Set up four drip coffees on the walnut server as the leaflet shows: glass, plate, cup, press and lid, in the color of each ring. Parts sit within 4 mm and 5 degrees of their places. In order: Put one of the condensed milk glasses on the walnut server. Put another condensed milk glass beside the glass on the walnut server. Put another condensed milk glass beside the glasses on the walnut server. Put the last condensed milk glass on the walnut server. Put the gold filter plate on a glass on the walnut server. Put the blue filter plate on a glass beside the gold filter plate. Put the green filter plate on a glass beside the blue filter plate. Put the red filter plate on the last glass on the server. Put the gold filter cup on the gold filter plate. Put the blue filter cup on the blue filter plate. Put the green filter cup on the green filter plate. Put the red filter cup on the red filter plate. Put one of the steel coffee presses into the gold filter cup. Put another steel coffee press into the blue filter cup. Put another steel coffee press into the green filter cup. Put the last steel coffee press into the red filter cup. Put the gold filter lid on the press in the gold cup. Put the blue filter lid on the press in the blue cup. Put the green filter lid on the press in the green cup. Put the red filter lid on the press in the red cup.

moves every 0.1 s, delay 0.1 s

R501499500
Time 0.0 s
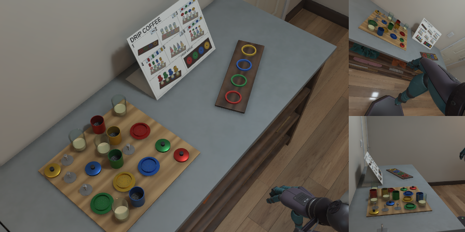C553 R575759360500600500447500585096t515488623i521606624m504606625r487607622l472604602e651654378

B503502502
B510506507
R500500501 B520512513
B530519519
B539525525
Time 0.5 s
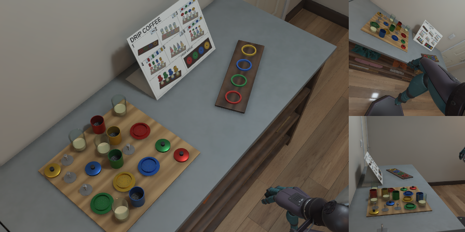C553 R568759360500600500444500583096t515488623i521606624m504606625r487607622l472604602e642654381

B545529530
B550532534
B553534536
B555535537
B554535537
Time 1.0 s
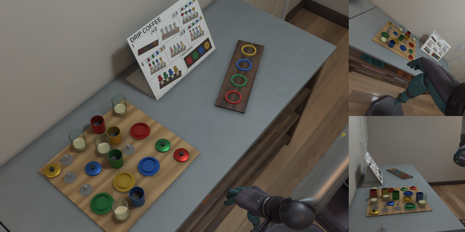C553 R540759359500600500434500575096t515488623i521606624m504606625r487607622l472604602e611654389

B552534535
B548531532
B542527528
B534522523
B526516518
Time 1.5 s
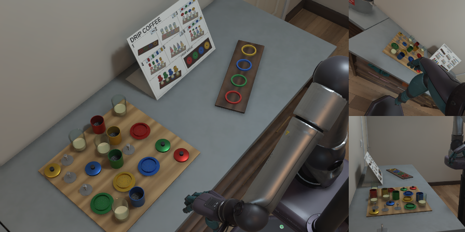C553 R515759354500600500426500567096t515488623i521606624m504606625r487607622l472604602e583654393

B517510511
B507504505
hold
hold
hold
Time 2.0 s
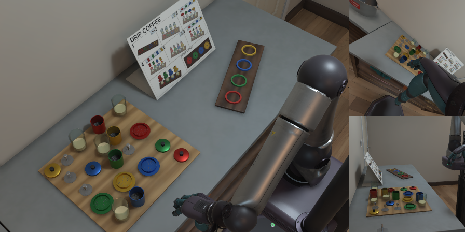C553 R512759353500600500424500565096t515488623i521606624m504606625r487607622l472604602e578654393

hold
hold
hold
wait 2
Ri501500500r500492501l500499501
Ri502500500m501500500r500462496l502480507
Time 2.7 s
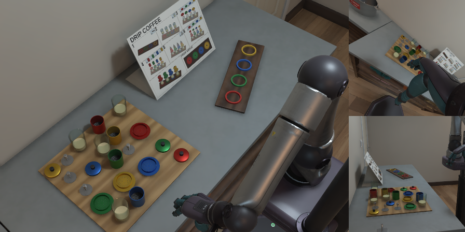C553 R511759353500600500424500565096t515488623i521606624m504606625r487606622l472604602e578654393

Rm502500500r502437471l505448498
Ri502500500m502500500r502447450l507438471
Rr502474452l505459452
Rr501496473l502487464
Rl500500483
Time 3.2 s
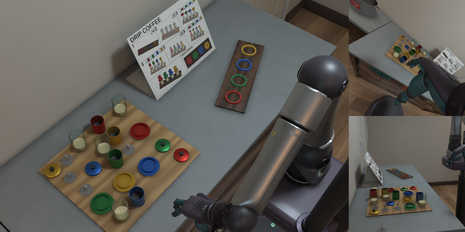C553 R511759353500600500424500565096t515488623i524605624m506606625r490540571l479537569e577654393

hold
R500500501r500500499l500501497
R496500500
R488501499499499500500
R476503498498499500500e481505498
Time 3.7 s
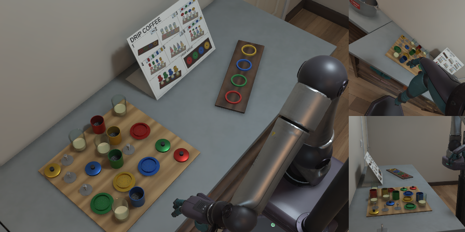C553 R510759353500600500424500565096t515488623i524605624m506606625r490540566l478539560e577655392

R464506499497499500500e472508499
R451508501496498500500e463512502
R440510505495498500500e457516505
R429512511494498501500e451520511
R419514520493499502500e446524518
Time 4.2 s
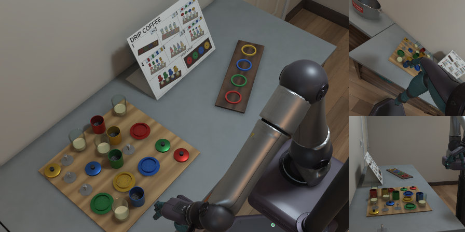C553 R493762352501600496423504563096t515488623i524605624m506606625r490540566l478539560e562659393

R411516531492500503500e443530526
R406518546492501504500e443535536
R404520561491502505500e445540545
R405521577491504507500e451544554
R410522593491506508500e458548561
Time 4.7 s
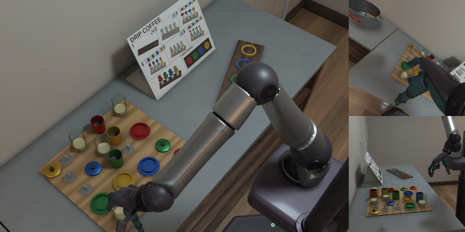C553 R456769367498599485423508563096t515488623i524605624m506606625r490540566l478539560e540673408

R419523607493507509500e467550566
R430523618494509510500e476551568
R443524624495510510500e485551567
R457524625496510510500e493549564
R470523620498510509500e500546558
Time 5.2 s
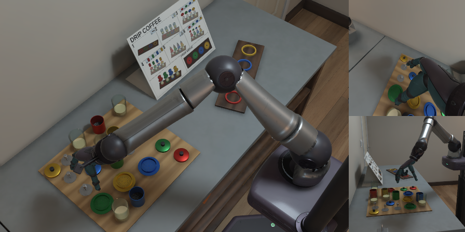C553 R424779410485596477429506570096t515488623i524605624m506606625r490540566l478539560e530693434

R482521610499510508500e504541550
R491518596500509506500e506535541
R497514577500507505500e507528532
R500510555501505504500e506520522
R502506532
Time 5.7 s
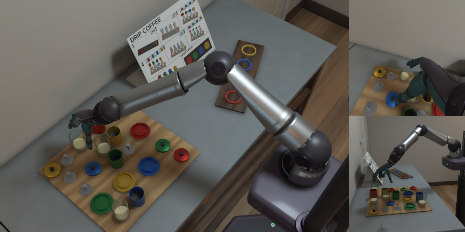C553 R417787450474594478438501578096t515488623i524605624m506606625r490540566l478539560e532706451

R502502515
R502500505500501501500
hold
hold
hold
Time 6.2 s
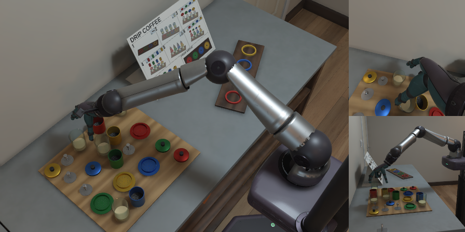C553 R417788455472594479439500580096t515488623i524605624m506606625r490540566l478539560e533708452

hold
hold
R502498500
R503497500
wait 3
R500500501501499499500t500504501i500494501m500495500
R498501501502497498500t500512501i500485501m500488500
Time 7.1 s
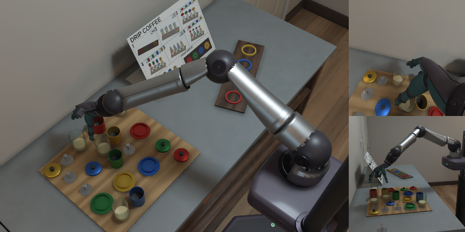C553 R417788455472594479439500580096t515488623i524605624m506606625r490540566l478539560e533707452

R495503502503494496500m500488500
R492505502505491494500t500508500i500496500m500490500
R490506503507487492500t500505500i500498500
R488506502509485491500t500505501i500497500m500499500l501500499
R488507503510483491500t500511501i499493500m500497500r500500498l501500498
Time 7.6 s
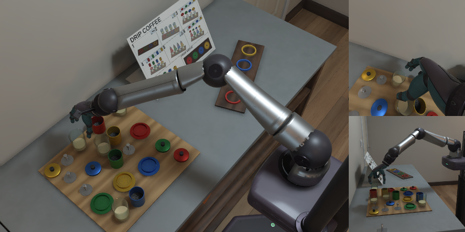C553 R415789456480596481432500574076t515501624i524592626m506592625r490540566l478539560e530712452

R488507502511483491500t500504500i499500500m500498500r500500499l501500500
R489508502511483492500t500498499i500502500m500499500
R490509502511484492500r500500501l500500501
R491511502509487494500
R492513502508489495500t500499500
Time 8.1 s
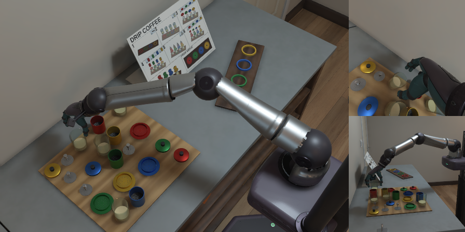C553 R409793458496600494416500554071t515504624i524590626m506590625r490540566l479539560e523724446

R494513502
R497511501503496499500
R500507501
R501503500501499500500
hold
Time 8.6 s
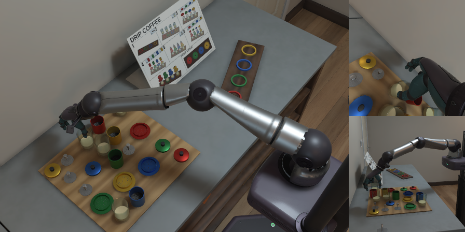C553 R407798458500600500412500547072t515503624i524590626m506590625r490540566l479539560e520729443

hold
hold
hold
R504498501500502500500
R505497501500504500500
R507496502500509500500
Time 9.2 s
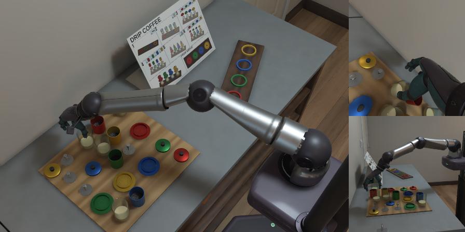C553 R407799459500600500412500548072t515503624i524590626m506590625r490540566l479539560e520729442

R509495502500513501500
R511494502500518501500
R512494503500521500500e499492493
R512494503500523500500
R511496503500522500500
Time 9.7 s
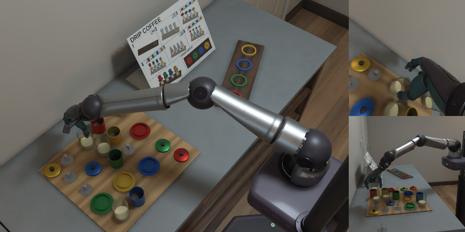C553 R411797460500600500427500568072t515503624i524590626m506590625r490540566l479539560e520724441

R511498502500519500500
R510501502500515500500
R508504502500511500500
R506507502
hold
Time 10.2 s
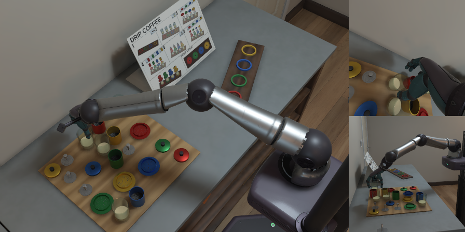C553 R414798461500600500442500582072t515503624i524590626m506590625r490540566l479539560e519723438

hold
hold
hold
R502504499
R502510499
R502518499
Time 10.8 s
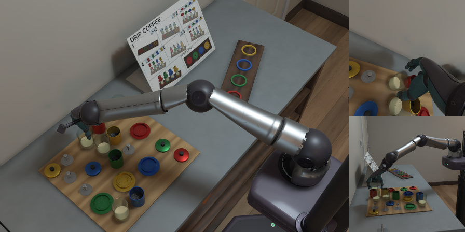C553 R414799461500600500443500582072t515503624i524590626m506590625r490540566l479539560e519724438

R502523500
R502521500
R502516500
R502509500
hold
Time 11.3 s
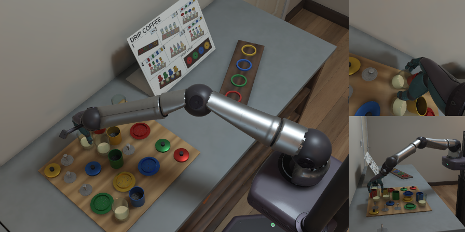C553 R414807460500600500442500582072t515503624i524590626m506590625r490540566l479539560e518728437

hold
hold
hold
Rt500506500i500496500m500495500
R502500500
Rt500506500i500496500m500495500
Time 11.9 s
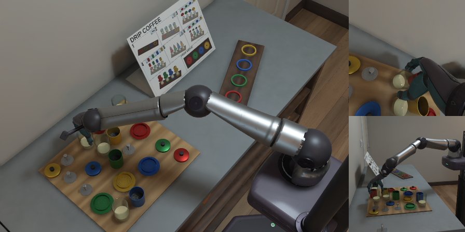C553 R414808460500600500443500582064t515508624i524587626m506586625r490540566l479539560e518729437

Rt500505500i500496500m500495500
Rt500505500i500496500m500495500
Rt500504500i500495500m500495500
Rt500504500i500495500m500495500
Rt500499500i500495500m501500500
Rt500507500i500498500m500497499r500500499l500500499
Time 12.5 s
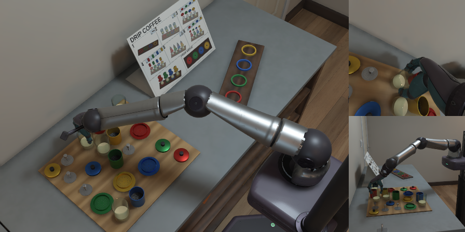C553 R414808461500600500443500582054t515512624i524581626m506581626r490540566l479539560e518729437

Rt501515498i499495499m500494498r500500497l500500497
Rt501522497i499492499m500490498l501500497
Ri499491499r500500497
Rt501521497i499489499m500488498r500500497l501501498
Rl501500498
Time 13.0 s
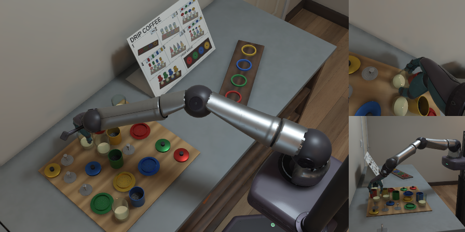C553 R414808460500600500443500582051t515514624i524581625m506580625r490540563l479539557e518729437

R501496500r500500497l500500498
R501490500m500489498r500500497l500500498
R501479500
R502464500r500501498l500501498e503484503
R502451501e505478503
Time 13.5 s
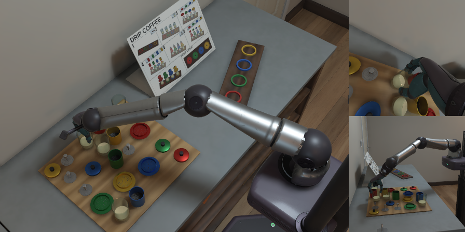C553 R414805460500600500443500582051t515514624i524580625m506580625r490540559l479540553e518726438

R503442501e506474503
R511443506500501500500t502521496r500501499l500501499e510469508
R523450515500502500500
R537462527500503500500
R549473536500504500500r499501499l500501499
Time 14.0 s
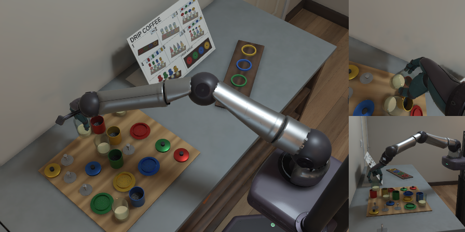C553 R418785463500600500444500583051t516514624i524580625m506580625r490541557l478541552e525712443

R557483541500505499500
R561491543500505499500e544466532
R562496544500506499500e544471530
R562498545500506500500e544475528
R562499545500507500500
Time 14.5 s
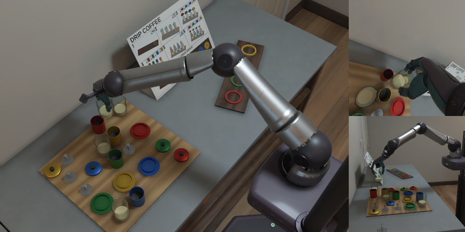C553 R437780478500600501449500586051t516514624i524580625m506580625r490542556l478542551e539699453

R562500545499508500500
R562500545499508500500
R562500545500508500500e539484515
R562500545500508500500e539486514
R562500545500509499500e538488512
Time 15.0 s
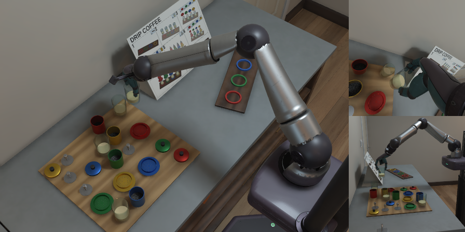C553 R464780498500600500459500591051t516514624i524580625m506580625r490542556l478542551e559689462

R562500545500509499500e536489510
R562500545500509499500e535490509
R561500545500509500500e534492508
R561500545500509500500e533493507
R561500545500510500500e532495507
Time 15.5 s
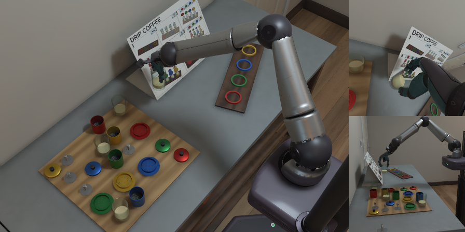C553 R488780517500600500471500596051t516514624i524580625m506580625r490542556l478542551e573684466

R562500544500510500500e531497507
R561500544500510500500t500521497r500501499e531499507
R561500544500509500500e530501507
R561500545500509500500e529503507
R562500545500509500500e528505508
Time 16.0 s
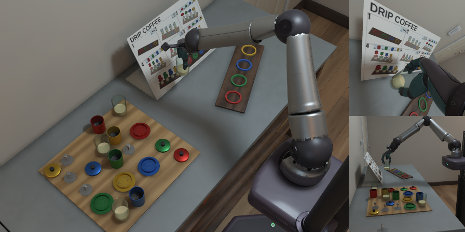C553 R512781536500600500484500599051t515514624i524580625m506580625r490543556l478542551e586684469

R562500544500509500500e527506508
R561500544501509500500e527508509
R561500544501509500500e526511510
R561500544501509500500e526513510
R561500544500509500500e525516511
